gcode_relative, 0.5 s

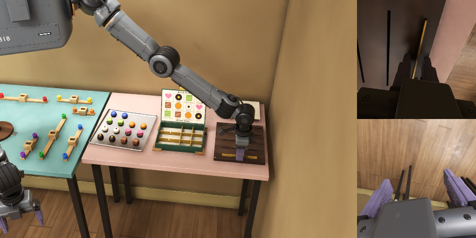R 575 -96 122, 0 0 -100, 0 -100 0, 94. L 392 726 26, 0 0 -100, 91 -41 0, 22. Base. Camera 1431 151 1131, -75 23 -62, 29 96 0

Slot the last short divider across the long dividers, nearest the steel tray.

T2 G91 G1 X0.0 Y-0.2 Z0.3 A0.0 B0.0 C0.0 S0.3
